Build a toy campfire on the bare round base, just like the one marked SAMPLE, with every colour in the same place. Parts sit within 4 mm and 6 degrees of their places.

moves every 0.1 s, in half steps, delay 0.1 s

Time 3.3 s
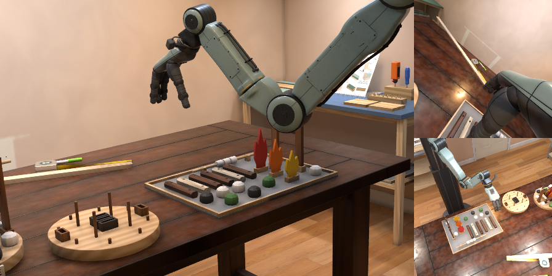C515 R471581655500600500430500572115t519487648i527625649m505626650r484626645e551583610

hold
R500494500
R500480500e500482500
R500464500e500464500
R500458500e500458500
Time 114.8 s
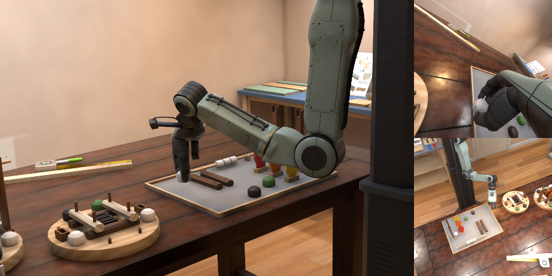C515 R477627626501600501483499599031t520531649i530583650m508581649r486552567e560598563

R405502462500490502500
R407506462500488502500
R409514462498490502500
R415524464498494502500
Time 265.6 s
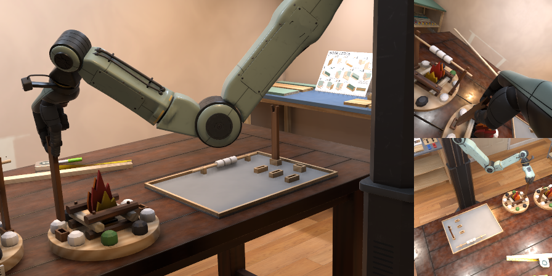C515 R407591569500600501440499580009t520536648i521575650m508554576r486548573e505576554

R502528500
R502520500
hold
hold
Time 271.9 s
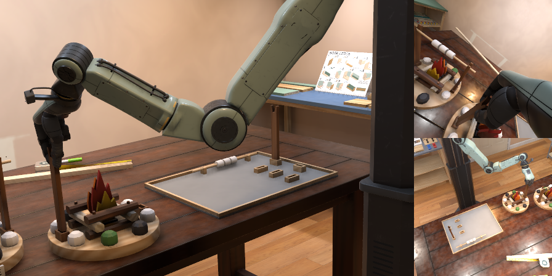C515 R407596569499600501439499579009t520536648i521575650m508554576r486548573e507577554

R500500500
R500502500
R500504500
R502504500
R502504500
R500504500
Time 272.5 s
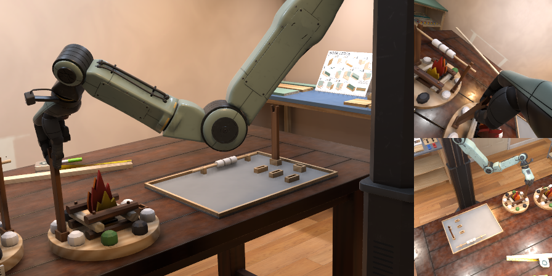C515 R408597569499600501439499579009t520536648i521575650m508554576r486548573e507578554

R500504500
hold
R500502500
hold
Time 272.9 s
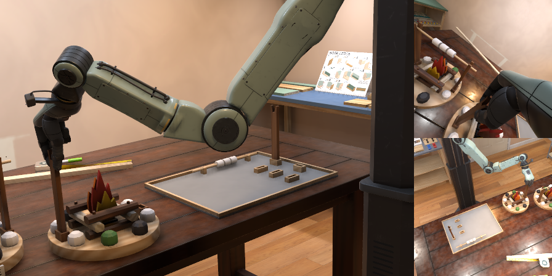C515 R407598569499600501439499579009t520536648i521575650m508554576r486548573e507578554

hold
hold
R500510500
R500520500
R500522500
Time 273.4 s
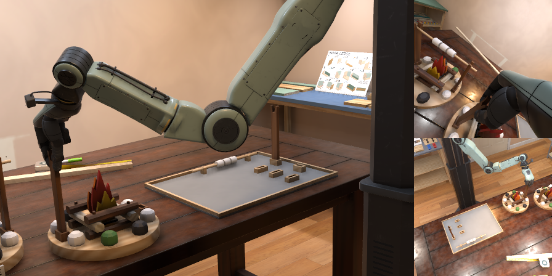C515 R407599569499600501439499579009t520536648i521575650m508554576r486548573e508578554

R502516500
R502508500
hold
hold
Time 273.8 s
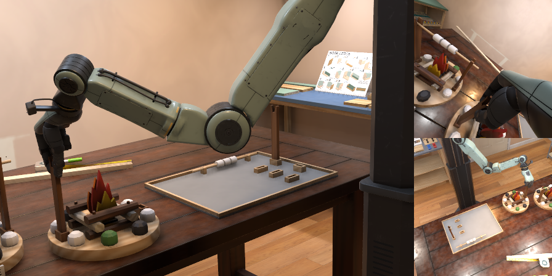C515 R408602569499600501439499579009t520536648i521575650m508554576r486548573e509579554

Rt501513497i502487497r500499501
Rt500499500i500499500r500500501
Ri500501500r500501500
Rr500501499
Rt500500499i500501500
Rt500499500
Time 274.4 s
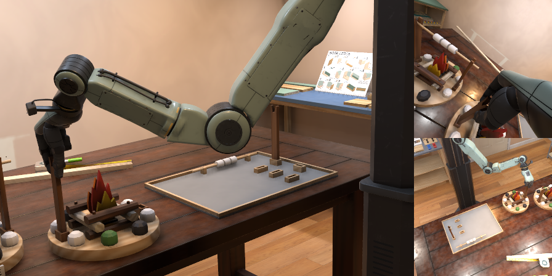C515 R408603569499600501439499579013t520534649i521577650m508554576r486548574e509579554

Rt500495500i499505499m500500501
Rt500491500i499509499m500501504r500500503
Rt500491500i499510500m500498508r500500505
Rt500495500m499500507r500500505
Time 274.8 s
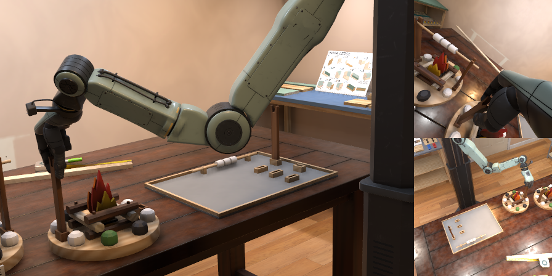C515 R408603569499600501439499579023t520527648i520584650m509555579r486548575e509579554

Ri500502500m499500506r500500503
Rm500498505r500500502
R500490502m500499505
R500474502
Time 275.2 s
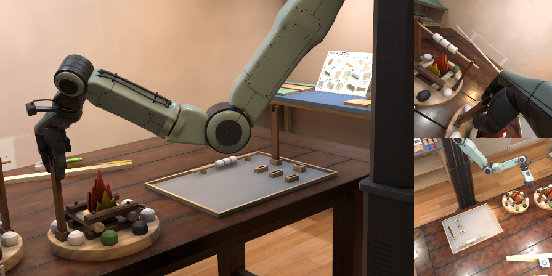C515 R408602569499600501439499579027t520524648i520588650m508552587r486548579e509579554

R500456500
R500442500m500500501
R513440513
R535454538
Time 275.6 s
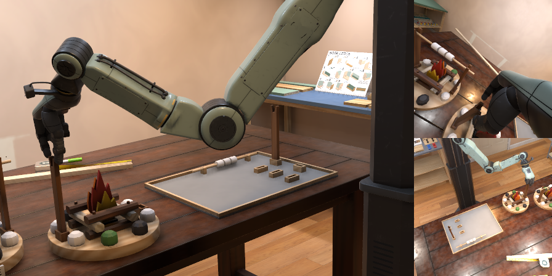C515 R408592569499600501439498579027t520524648i520588650m508553589r486548580e506577554

R554474558
R565490572500502500500
R569500577
R571502577
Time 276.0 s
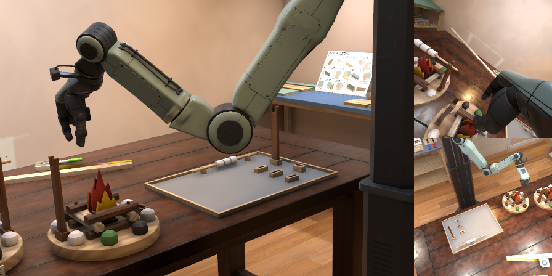C515 R420587583498600501439498579027t520524648i520588650m508552590r486548580e511580559

R571502577
R569504575
R569504577
R569502577
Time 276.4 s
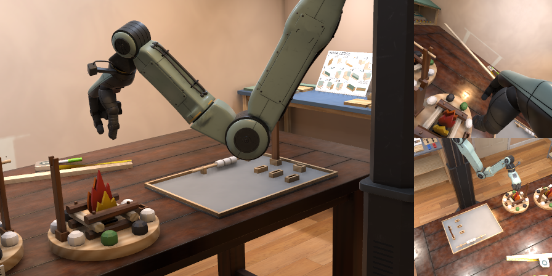C515 R436587599498600501439498579027t520524648i520588650m508552590r486548580e522587566

R569500577
R569502575
R569502575
R569502575
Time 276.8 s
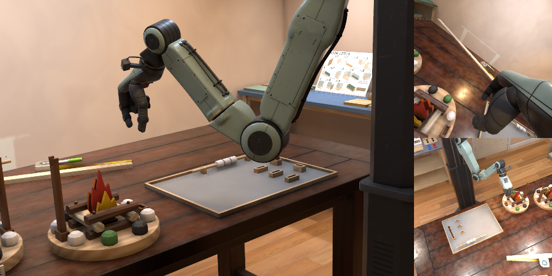C515 R452588616498600501439498579027t520524648i520588650m508552590r486548580e532590572

R571502577
R571502577
R569502575500502498500
R569500575
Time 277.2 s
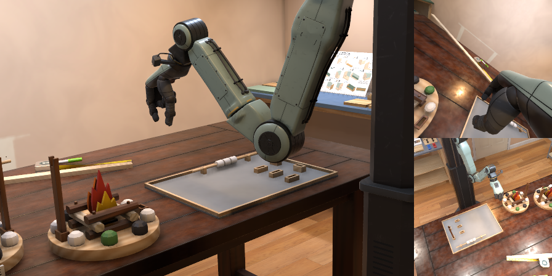C515 R468588633499600501439498579027t520524648i520588650m508552590r486548580e540593577

R569502575
R569502575502502500500
R571502577
R571502577
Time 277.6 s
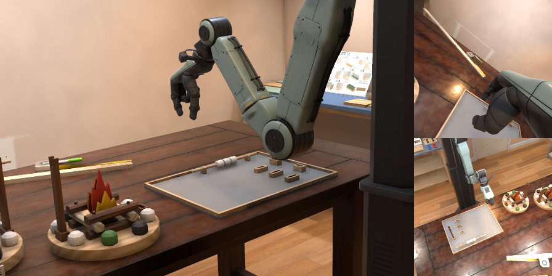C515 R484588650499600501440498580027t520524648i520588650m508552590r486548580e546593583

R569500575
R569500575
R569502575
R569502575
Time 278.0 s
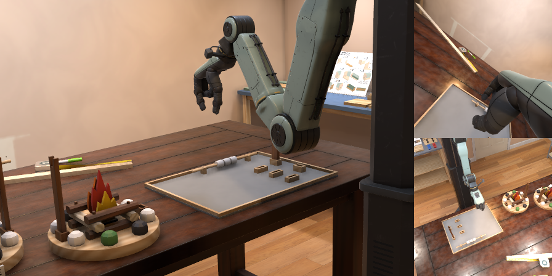C515 R500589667499600501440498580027t520524648i520588650m508552590r486548580e551592590

R569500577
R571500577
R569502575
R569502575
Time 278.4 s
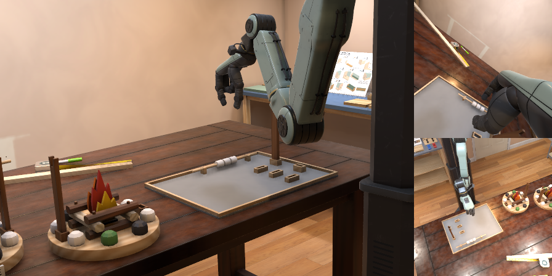C515 R517589684499600501440498580027t520524648i520588650m508552590r486548580e556589599

R569500575
R569500575
R571502575500502500500
R571502575
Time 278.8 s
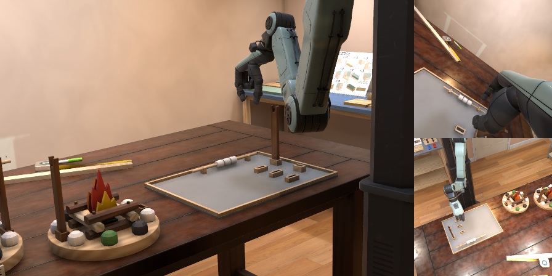C515 R532590701499600501440499580027t520524648i520588650m508552590r486548580e562585610

R569502575502502498500
R567504574
R558512564502502500500
R541520545
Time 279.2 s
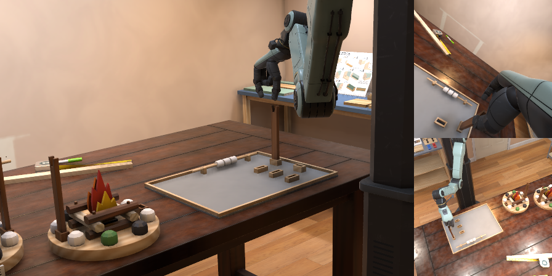C515 R548591718499600500441499581027t520524648i520588650m508552590r486548580e569578621

R524520524
hold
hold
R498500498
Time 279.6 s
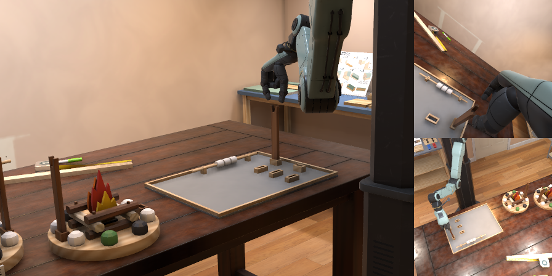C515 R553594722499600501441499581027t520524648i520588650m508552590r486548580e572575624

hold
hold
R498520500
R496538498
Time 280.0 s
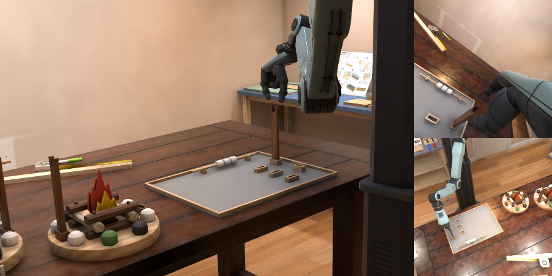C515 R553594722499600501441498581027t520524648i520588650m508552590r486548580e571576623

R498550498
R500552500
R500544500
R500530500
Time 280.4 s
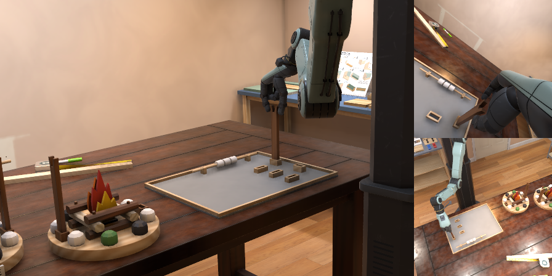C515 R552605722499600501441499581027t520524648i520588650m508552590r486548580e571578620

R500514498
R500504498
hold
hold
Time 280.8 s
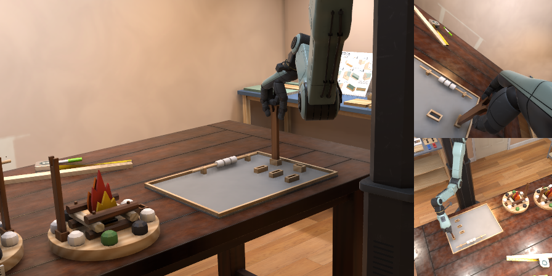C515 R552608722499600501441498581027t520524648i520588650m508552590r486548580e571579619

Rt500503500i500497500
Rt500505500i500496500
Ri500496500
Rt499504500i500496500
Rt499503500i500496500
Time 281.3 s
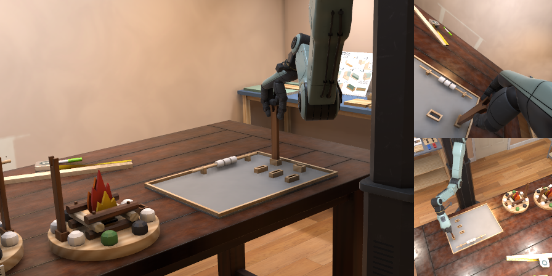C515 R552608722499600501441498581021t520529648i520584650m508552590r486548580e571579619

Rt500503500i500496500
Rt500504500i500495500
Rt500504500i500495500
Rt500504500i501495500
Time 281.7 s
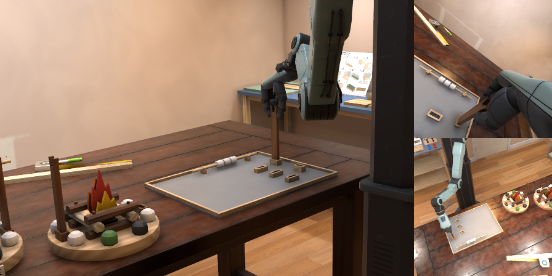C515 R552608722499600501441498581014t519533649i520579650m508552590r486548580e571579619

Rt500504500i501495500
Rt500503499i500496499
Rt501512496i502487496m500500497r500501497
Rt502522493i503479492m500499496r500500496
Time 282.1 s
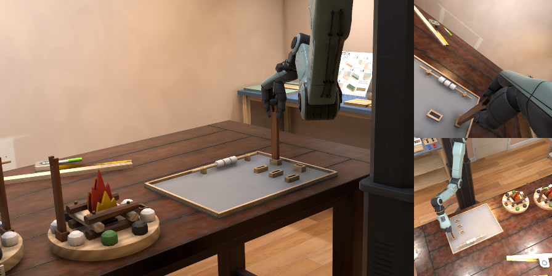C515 R552608722499600501441498581011t519535649i521576650m508552590r486548580e571579619

Rt503524492i504477491
R500494500t503524492i504477492m500500496r500500497
R500484500m500500496r500500497
R500474500m500500496r500500497
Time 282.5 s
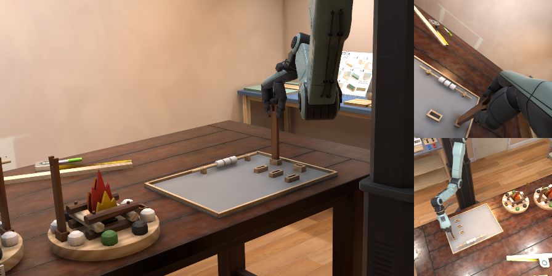C515 R552607722499600501441498581009t520536648i521575650m508552584r486549575e571579619

R500466500m500500496r500501497
R489460485m500500496r500501497
R467460460
R448468439m500501497r500501497
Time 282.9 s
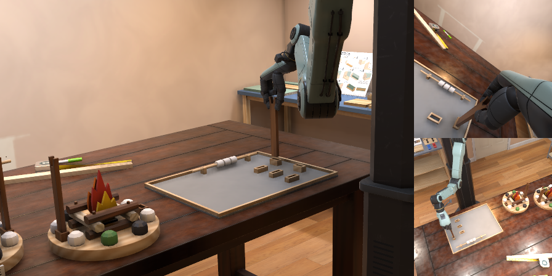C515 R551599720499600502441498581008t520536648i521575650m508552579r486549571e571578620

R437478426
R432486418
R430490419m500501498r500502499
R432492418
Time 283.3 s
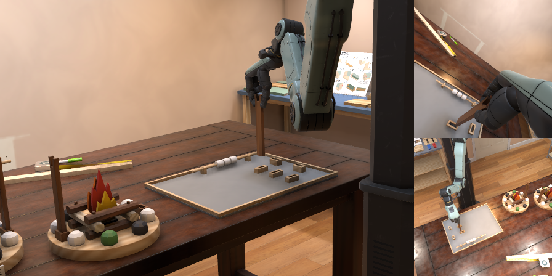C515 R536595704499600502442498581009t520536648i521575650m508553577r486550568e565584611

R432492418
R430492419
R430490419
R430490419
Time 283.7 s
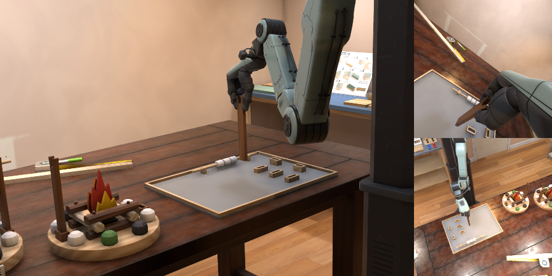C515 R521593686499600502442498581009t520536648i521575650m508554575r486552568e560590600

R432492418
R434492418
R432490420
R432490420
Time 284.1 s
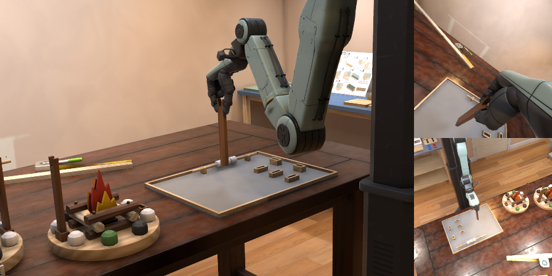C515 R506590668499600502442498581009t520536648i521575650m508554575r486552568e555593590

R432490420
R432490418
R432490418
R432490420
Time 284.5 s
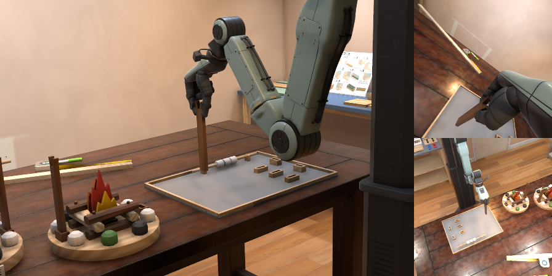C515 R490588650499600502442498581009t520536648i521575650m508554575r486552568e550594583

R432490420
R432490420
R432490420
R432490420
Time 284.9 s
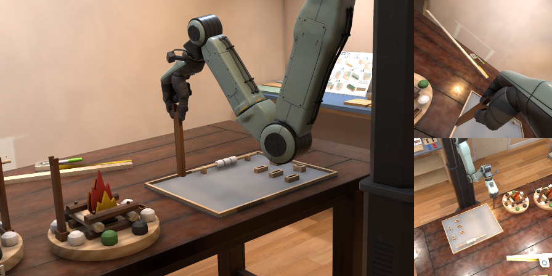C515 R475586632499600502442498581009t520536648i521575650m508554575r486552568e544594577

R434490420
R434492418
R432492420
R443502432
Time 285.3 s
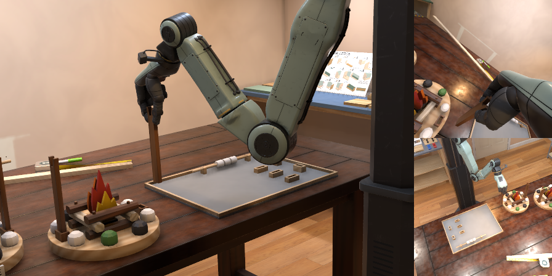C515 R461584616499600502442498581009t520536648i521575650m508554575r486552568e536592573

R459514451
R476516472
hold
R500500500
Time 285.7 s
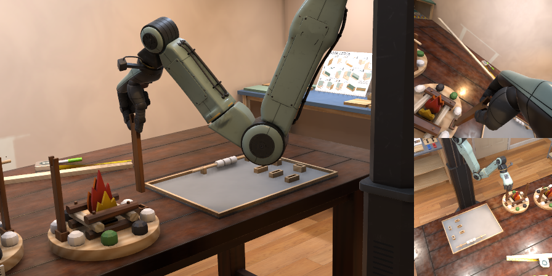C515 R451586605500600501441499581009t520536648i521575650m508554575r486552568e531591568

hold
hold
Rr500498503
hold
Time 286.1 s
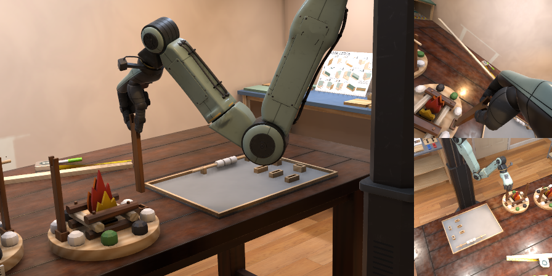C515 R451586605499600501441499581009t520536648i521575650m508554575r486552568e532591568

Rr500498503
Rr500498502
Rr500498502
Rr500498502
hold
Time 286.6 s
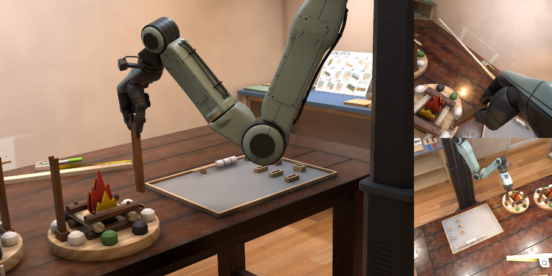C515 R451586605499600501441499581009t520536648i521575650m508554575r486548572e532591568

hold
hold
R500518500
R498534500500502500500
R498536500
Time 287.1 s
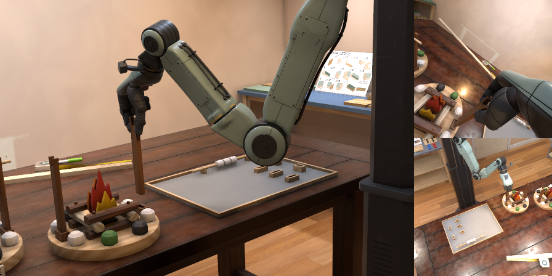C515 R451589605499600501442499581009t520536648i521575650m508554575r486547573e533591568

R498530502
R500524500
R500516500
R500508500
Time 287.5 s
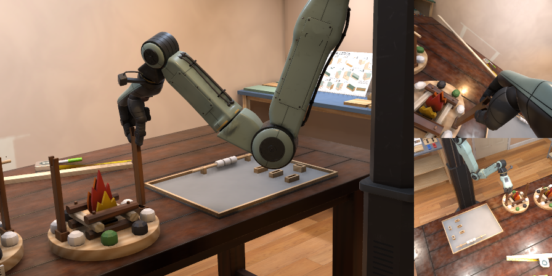C515 R451595605499600501442499581009t520536648i521575650m508554575r486547573e537593567

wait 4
R500500502
hold
R500502500
R500502500
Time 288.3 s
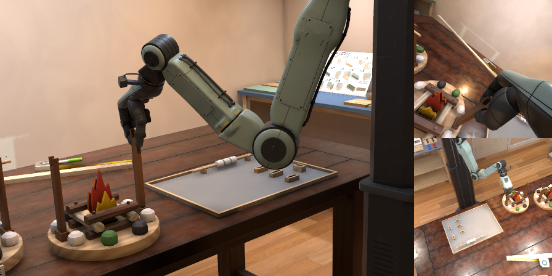C515 R451596605499600501442499581009t520536648i521575650m508554575r486547573e538593567

R500504500
R500504500
R500504500
R500504500
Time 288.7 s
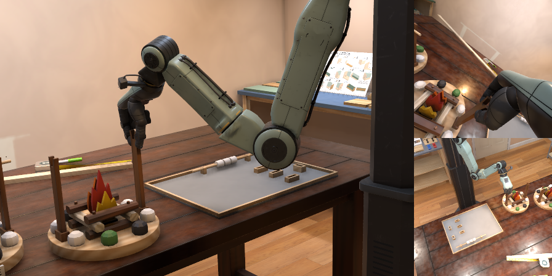C515 R451597605499600501442499581009t520536648i521575650m508554575r486547573e538593567

R500504500
R500504500
hold
hold
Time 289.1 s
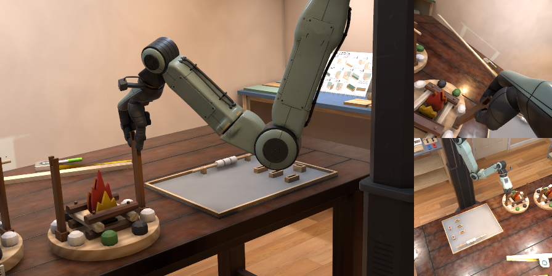C515 R451598605499600501442499581009t520536648i521575650m508554575r486547573e539593567

hold
R500510500
R500520500
R502520500
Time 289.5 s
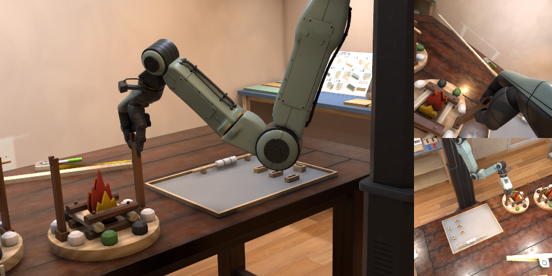C515 R451600605499600501442499581009t520536648i521575650m508554575r486547573e539594566

R502514500
R500508500
hold
hold
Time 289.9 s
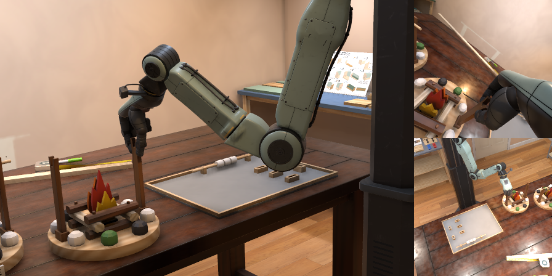C515 R451602605499600501442499581009t520536648i521575650m508554575r486547573e541594566

Rt501512497i502488497r500499501
Rt500501500i500499500r500500499
Rt500499500i500501500r500501500
Rr500501500
Rt500499500
Ri500501500
Rt500495500i499505500m500500501
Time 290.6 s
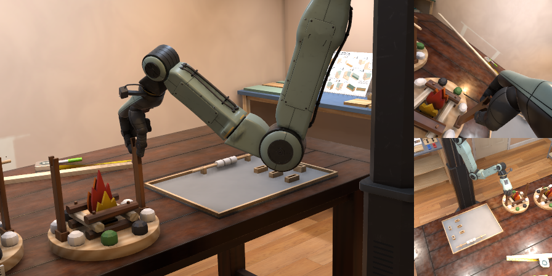C515 R451602605499600501442499581013t519534648i521577650m508554575r486548573e541594566

Rt500490500i498510500m500499506r500500503
Ri499509500m500499507r500500505
Rt500495500m500500507
Rm500500507r500501503
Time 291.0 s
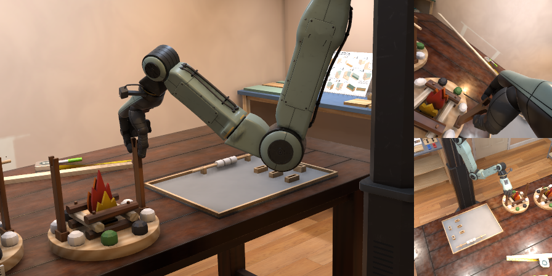C515 R451602605499600501442499581026t519525648i520587650m508553581r486548577e541594566

Rm500500506
R500488500m500499504
R500468500m500500502
R500450500m500500502
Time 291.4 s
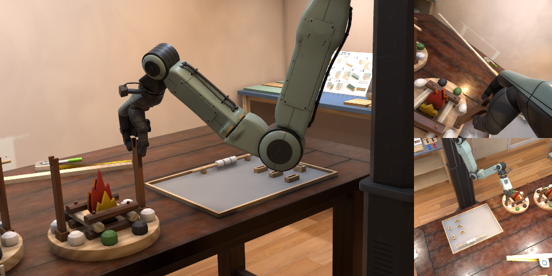C515 R451600605499600501442499582027t519524648i520588650m508552588r486549579e541594566

R500444500
R500456500
R500480500
hold
